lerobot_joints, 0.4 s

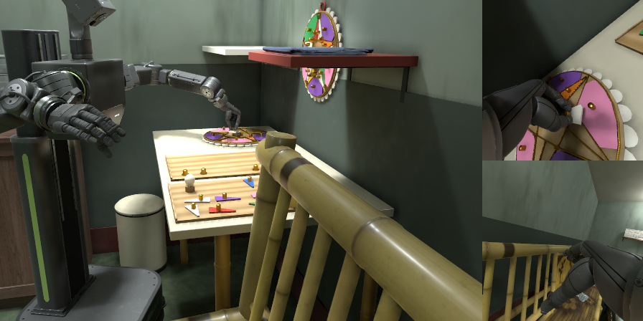R joints 114 125 -96 122 52 -37 61, 390 -576 259, 72 1 -69, 53 -65 54, 81, tips 13 -10 103, 18 89 104, 3 90 105, -11 90 102, -24 88 86. L joints 107 92 -116 112 54 -60 62, 459 483 66, 0 -1 -100, -86 -51 1, 5, tips 13 -28 104, 20 -45 106, 5 -46 105, -8 -35 52, -18 -33 47. Torso joints 576. Base. Camera 694 -1237 437, -11 95 -29, 99 12 1
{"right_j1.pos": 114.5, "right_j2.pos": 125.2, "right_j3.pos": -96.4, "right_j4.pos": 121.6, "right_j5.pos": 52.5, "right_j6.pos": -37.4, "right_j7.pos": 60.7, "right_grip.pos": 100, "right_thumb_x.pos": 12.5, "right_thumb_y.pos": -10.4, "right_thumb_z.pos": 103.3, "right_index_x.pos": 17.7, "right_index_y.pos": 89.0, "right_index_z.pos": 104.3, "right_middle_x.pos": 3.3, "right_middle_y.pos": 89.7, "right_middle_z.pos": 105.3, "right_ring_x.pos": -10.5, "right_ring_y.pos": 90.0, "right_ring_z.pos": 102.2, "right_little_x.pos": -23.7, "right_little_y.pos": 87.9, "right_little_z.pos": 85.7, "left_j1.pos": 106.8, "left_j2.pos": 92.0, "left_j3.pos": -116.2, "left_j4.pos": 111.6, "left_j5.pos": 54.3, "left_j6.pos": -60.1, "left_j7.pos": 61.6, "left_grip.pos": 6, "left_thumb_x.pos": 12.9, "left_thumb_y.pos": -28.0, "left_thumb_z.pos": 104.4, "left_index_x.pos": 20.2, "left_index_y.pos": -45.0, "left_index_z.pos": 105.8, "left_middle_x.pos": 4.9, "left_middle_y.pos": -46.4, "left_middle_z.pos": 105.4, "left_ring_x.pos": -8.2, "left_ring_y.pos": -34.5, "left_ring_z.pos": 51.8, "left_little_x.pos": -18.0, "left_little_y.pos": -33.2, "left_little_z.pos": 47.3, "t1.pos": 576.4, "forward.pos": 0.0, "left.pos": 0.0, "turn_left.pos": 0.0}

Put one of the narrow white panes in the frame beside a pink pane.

{"right_j1.pos": 114.5, "right_j2.pos": 125.2, "right_j3.pos": -96.4, "right_j4.pos": 121.6, "right_j5.pos": 52.4, "right_j6.pos": -37.5, "right_j7.pos": 60.7, "right_grip.pos": 100, "right_thumb_x.pos": 12.5, "right_thumb_y.pos": -10.3, "right_thumb_z.pos": 103.3, "right_index_x.pos": 17.8, "right_index_y.pos": 89.0, "right_index_z.pos": 104.3, "right_middle_x.pos": 3.3, "right_middle_y.pos": 89.6, "right_middle_z.pos": 105.3, "right_ring_x.pos": -10.6, "right_ring_y.pos": 89.9, "right_ring_z.pos": 102.2, "right_little_x.pos": -23.7, "right_little_y.pos": 87.8, "right_little_z.pos": 85.8, "left_j1.pos": 103.1, "left_j2.pos": 87.7, "left_j3.pos": -113.5, "left_j4.pos": 84.0, "left_j5.pos": 62.3, "left_j6.pos": -53.8, "left_j7.pos": 53.8, "left_grip.pos": 0, "left_thumb_x.pos": 12.7, "left_thumb_y.pos": -31.9, "left_thumb_z.pos": 103.5, "left_index_x.pos": 19.5, "left_index_y.pos": -42.2, "left_index_z.pos": 104.8, "left_middle_x.pos": 4.9, "left_middle_y.pos": -44.9, "left_middle_z.pos": 104.5, "left_ring_x.pos": -8.2, "left_ring_y.pos": -34.6, "left_ring_z.pos": 51.6, "left_little_x.pos": -17.8, "left_little_y.pos": -33.2, "left_little_z.pos": 47.2, "t1.pos": 576.4, "forward.pos": 0.0, "left.pos": 0.0, "turn_left.pos": 0.0}
